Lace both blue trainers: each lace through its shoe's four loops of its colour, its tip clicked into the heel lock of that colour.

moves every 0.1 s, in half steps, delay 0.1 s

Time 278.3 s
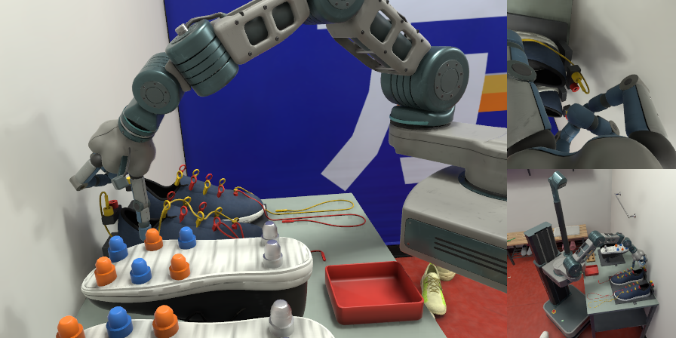C520 R425565416439572533441431542084t500373635i507500628m500476598r493500629e526490410

R496520499e498518502
R500516500e496512499
R500512502e496506499
R500512498i493500494e500506500
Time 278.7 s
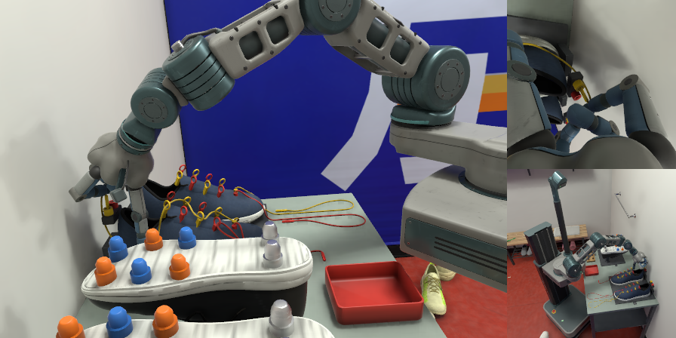C520 R424570416439572533441431542084t500373635i507500628m500476598r493500628e524493410

R501512496r507500495
R502514498
R500516498i493500495
R500518500
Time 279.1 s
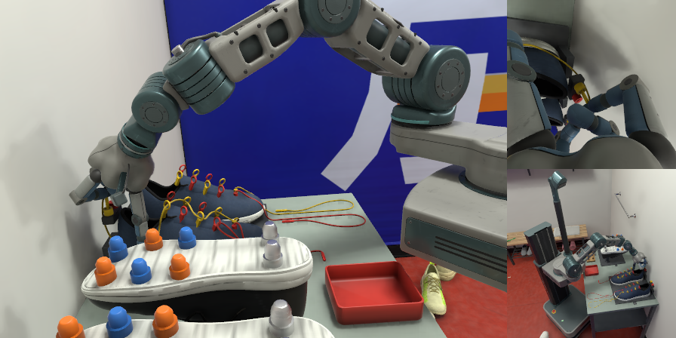C520 R423571416439572533441431542084t500373635i506500628m500476598r493500628e524494409

R500516500
R500516502
R500518502
R500518502
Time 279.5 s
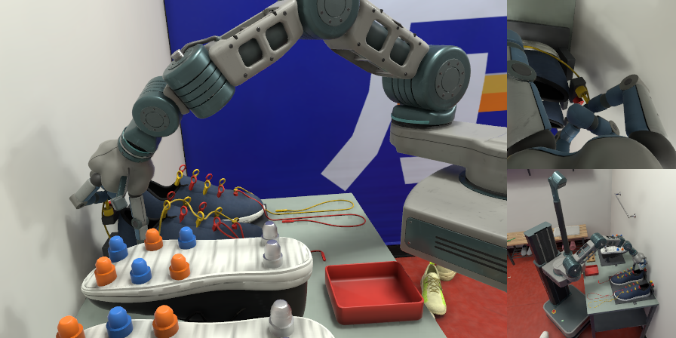C520 R423572415438572533441431542084t500373635i506500627m500476598r493500628e523495409

hold
hold
R502512500
R502504500
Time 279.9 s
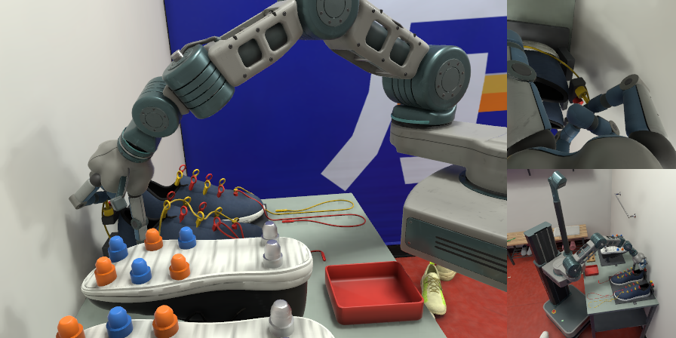C520 R423573415438572533442431542084t500373635i506500627m500476598r493500627e523495409

R502496500
R502486500
R502482498
R502482498
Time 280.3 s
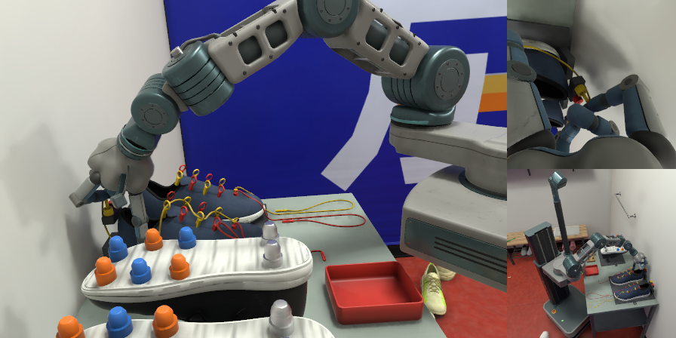C520 R424571415439572533441431542084t500373635i507500629m500476598r493500629e524494409

R502488498
hold
hold
hold
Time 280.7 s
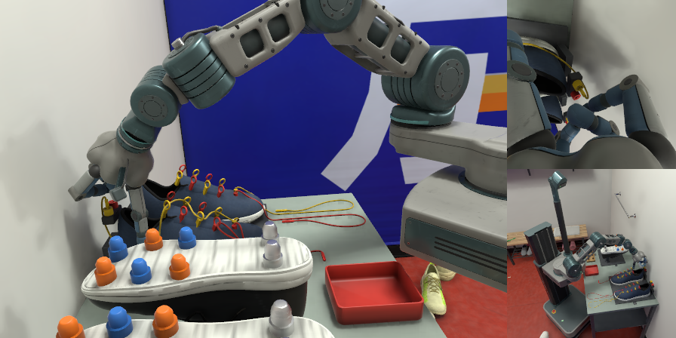C520 R424569415439572533441431542084t500373635i507500629m500476598r493500629e525492409

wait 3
R506492501
R514480500
R524462501
R532448500
R542446502500498498500
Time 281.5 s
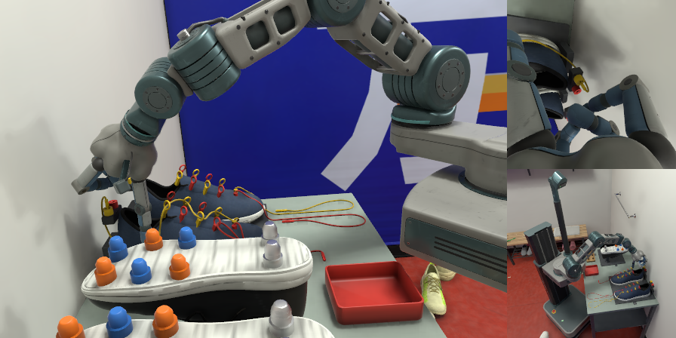C520 R427564415439572533441431541084t500373635i507500629m500476598r493500629e528489410

R552452501499492496500
R571470499495478491500
R591488500492462485500
R609504502493450479500
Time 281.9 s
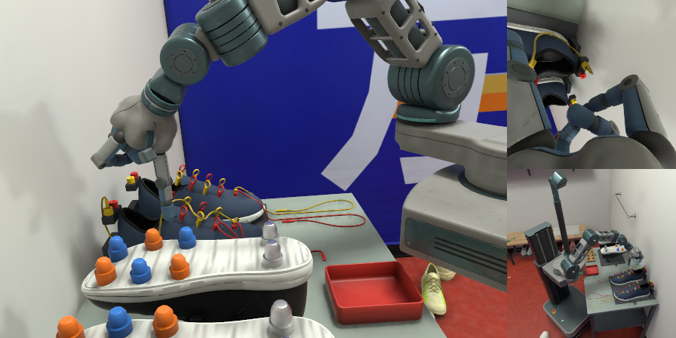C520 R438555415438574527436433537084t500373635i507500629m500476598r493500629e540480416

R619516502493442475500
R621522498494440471500
R621524500498440469500
R619530500502438470500
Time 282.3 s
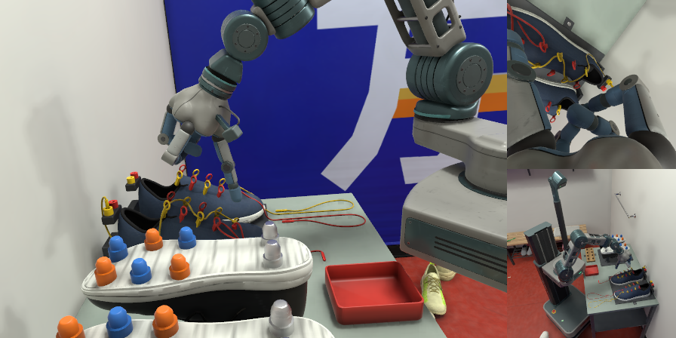C520 R462558415446584501416446511084t500373635i507500629m500476598r493500629e559470430

R617538499504438472500
R615548501506438473500
R613554501510438473500
R611558500514438474500
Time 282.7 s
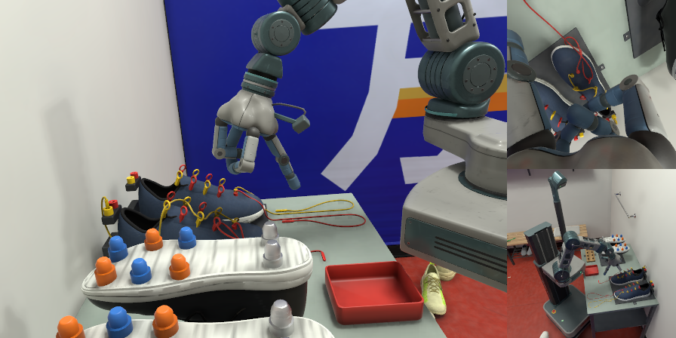C520 R488565415467593485412464470084t500373635i507500629m500476598r493500629e570467437

R609558500515438476500
R607558500517440478500
R601558499521440481500e506508483
R581562495522440485500e487510474
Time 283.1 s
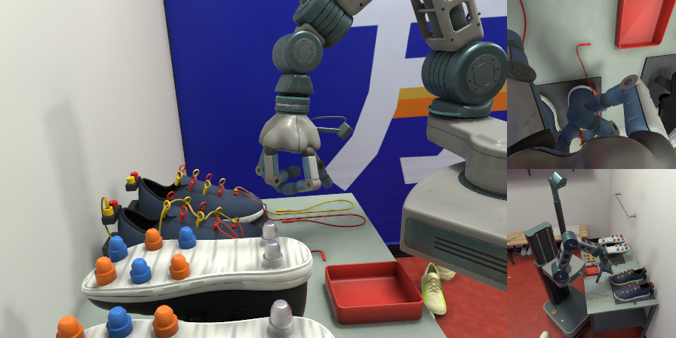C520 R512578415490599487430483430084t500373635i507500629m500476598r493500629e572467437

R558566489524440487500e465518461
R530568486526442489500
R516564484523446493500
R508550487517458496500
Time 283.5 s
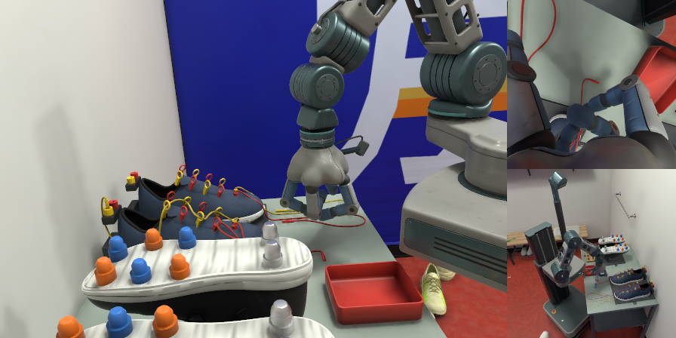C520 R525592414502600502467503406084t500373635i507500629m500476598r493500629e566470429

R503532490512472500500
R503514496
hold
R500500500500500500500
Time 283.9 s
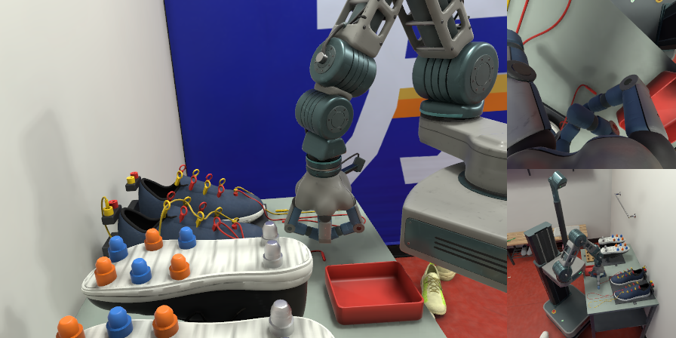C520 R526599412501599512489512401084t500373635i507500629m500476598r493500629e560474422

hold
Rt500518514i505500496m500510511r495500495
Rt500559531i514500496m500535524r486500496
Rt500599527m500539523
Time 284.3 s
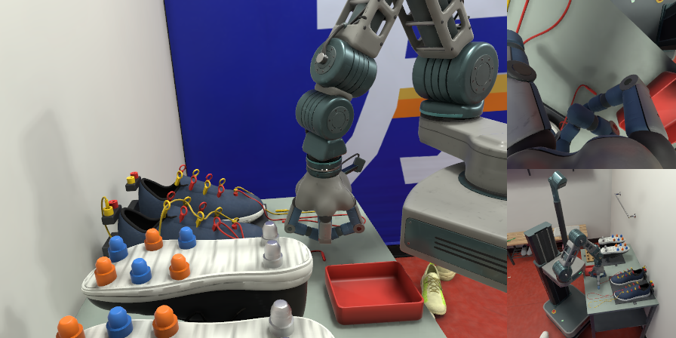C520 R526599412502599512489512401082t500377639i507500628m500478600r492500628e560474422

Rt500603507m500530516r491500499
Rt500568494i505500499m500515505r496500499
Rt500532491m500506501
Rt500511495i501500500m500506501
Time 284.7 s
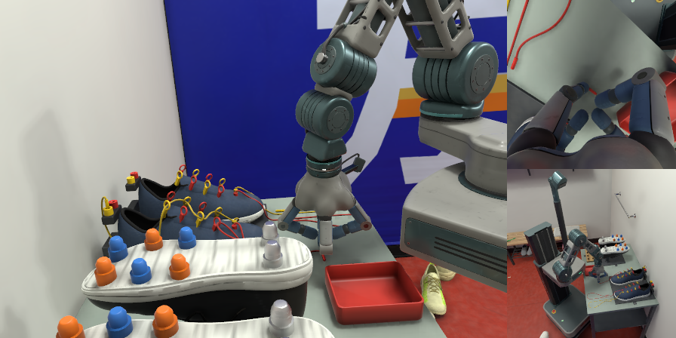C520 R526599412501599512489512401007t500489662i520500625m500515623r480500625e560474422

hold
hold
Rt500492501m500495502
Rm500495502
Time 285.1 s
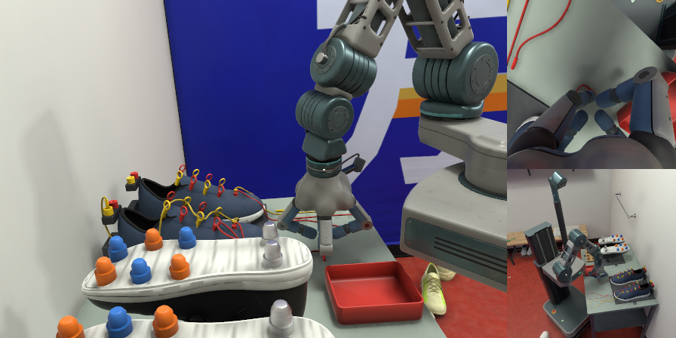C520 R526599412501599512489512401001t500500658i521500625m500520624r479500624e560474422

Rt500492500m500495502
Rt500474509m500495502
Rt500473508m500495501
Rt500473507m500495501
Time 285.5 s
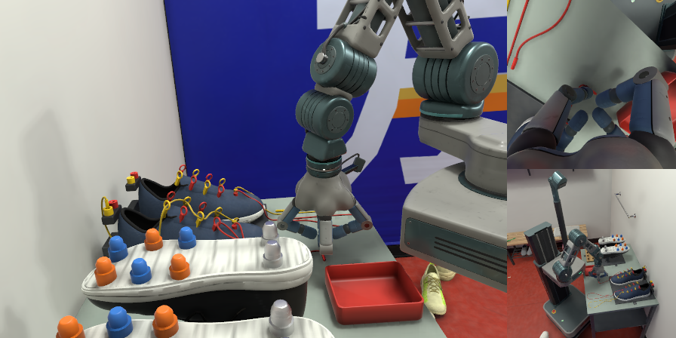C520 R526599412501599512489512401009t500486661i521500625m500514627r479500624e560474422

Rt500472503m500494500
Rt500472501m500494499
Rt500472499m500493497
Rt500475496m500493496
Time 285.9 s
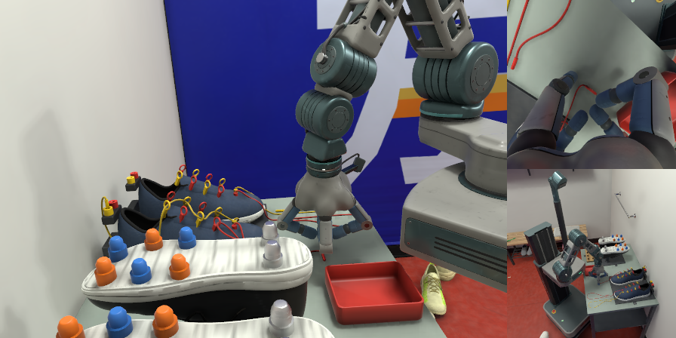C520 R526599412501599512489512401041t500448669i521500625m500508627r479500624e560474422

Rt500478495m500493496
Rt500481494m500493496
Rt500488495m500495500
Rt500485493m500494497
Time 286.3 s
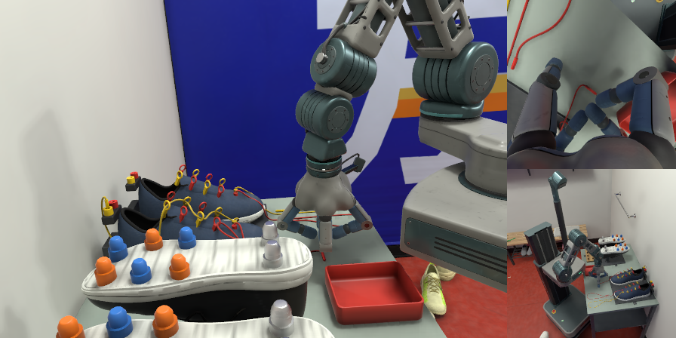C520 R526599412501599512489512401062t500418663i521500625m500500623r479500624e560474422

Rt500480490m500494494
Rt500477488m500493492
Rt500479487m500494493
Rt500483487m500494494
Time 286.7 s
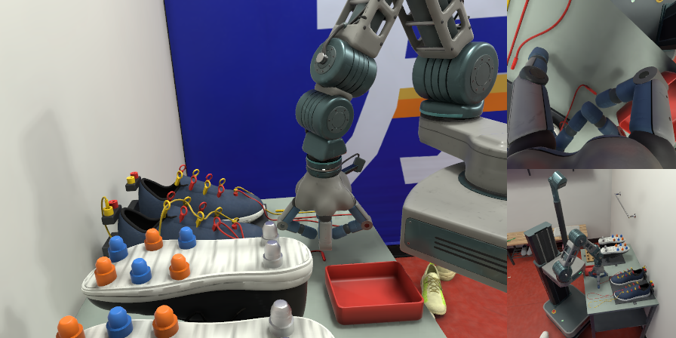C520 R526599412501599512489512401078t500396653i521500625m500492618r479500624e560474422

Rt500486488m500494494
Rt500490491m500495494
Rm500495494
Rm500495494
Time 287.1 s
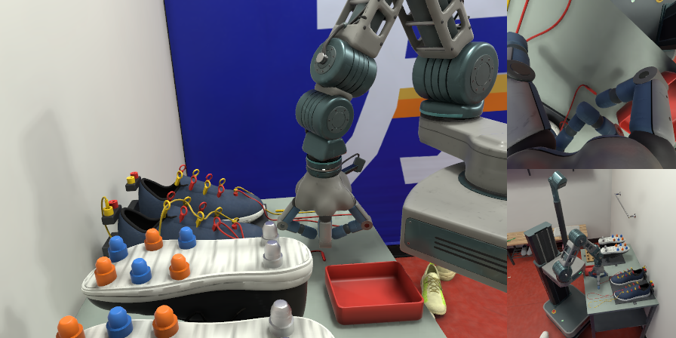C520 R526599412501599512489512401091t500376638i521500625m500486611r479500624e560474422

Rm500495494
Rm500495494
Rm500495493
hold
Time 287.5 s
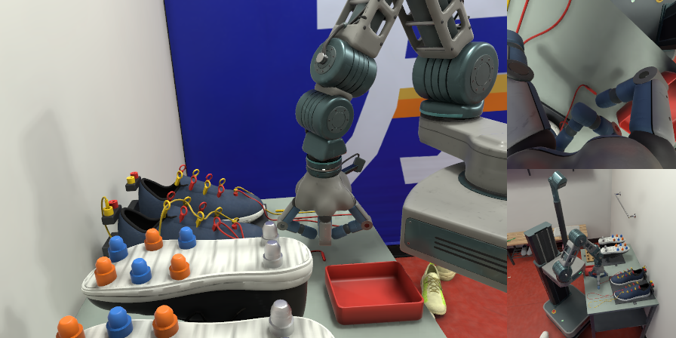C520 R526599412501599512489512401087t500374636i521500625m500480604r479500624e560474422

R501504506500496500500
R500512512500494500500
R501520520500490500500
R501528524500486500500
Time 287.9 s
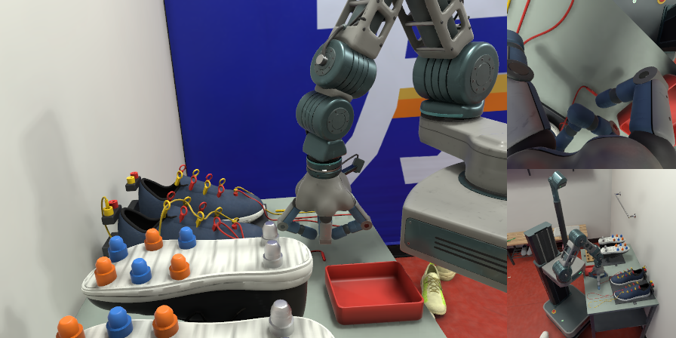C520 R526601413501599512491512401083t500374636i521500625m500476599r479500624e559474422

R501534520500488500500
R500536512
R499532506500498500500
R500524502
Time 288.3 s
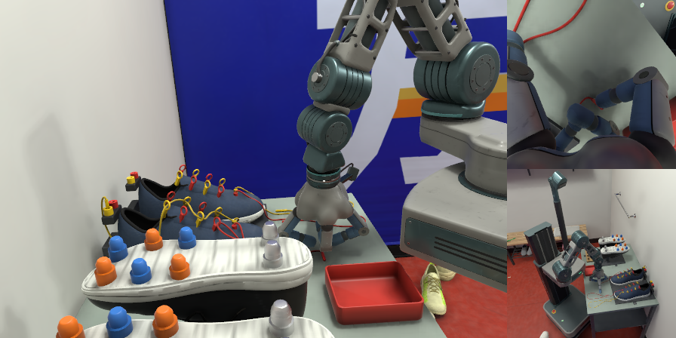C520 R527607417501599512499512401083t500374636i521500625m500476599r479500624e555478421

R500516500
R500508500
hold
R500500500
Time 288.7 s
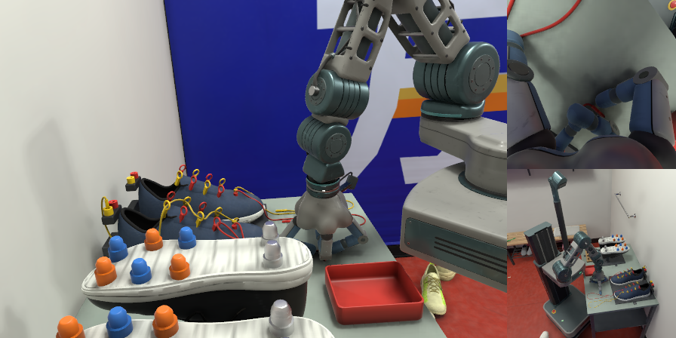C520 R527611417501599512499512401083t500374636i521500625m500476599r479500624e552480420

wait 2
Ri495500502r505500502
hold
Ri495500502r505500502
Ri495500502r505500502
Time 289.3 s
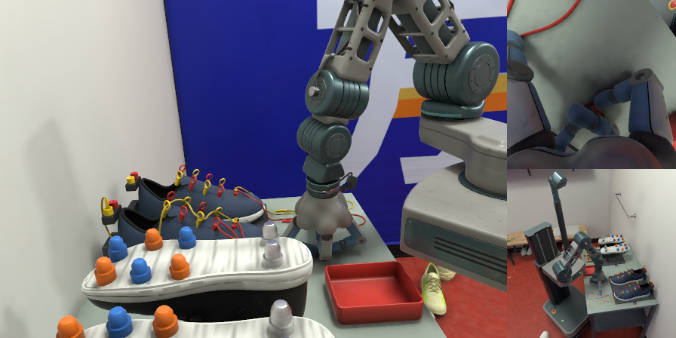C520 R526611417501599512499512401083t500374636i517500626m500476599r483500626e552480420

Ri495500502r505500502
Ri495500501r505500501
Ri495500501r505500501
Ri495500501r505500501
